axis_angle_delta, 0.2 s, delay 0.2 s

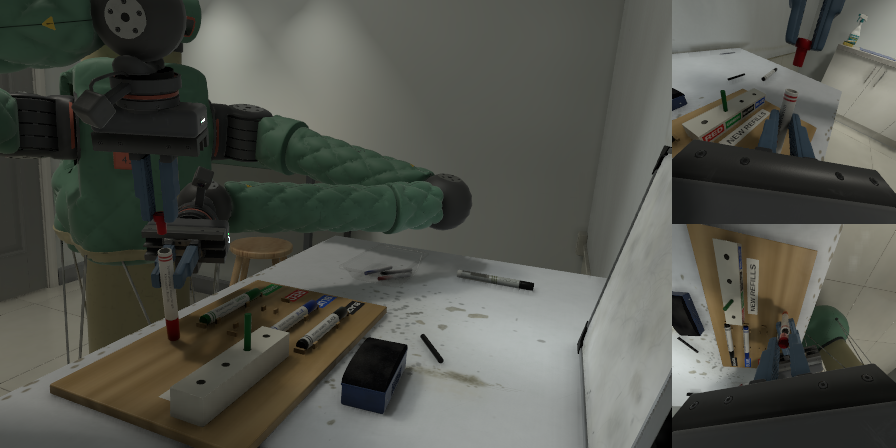R 753 -77 199, -19 10 -98, -48 -88 0, 15. L 724 -63 107, 87 -42 -24, -44 -90 0, 15. Base. Camera 1359 -172 320, -86 46 -22, 46 89 5

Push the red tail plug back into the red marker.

right position: -0.7 0.2 -1.6; rotation: 0.34 0.76 0.56 1.8; gripper: 1.1
left position: 0.0 0.0 0.0; gripper: 0.0
base: 0.0 0.0 0.0
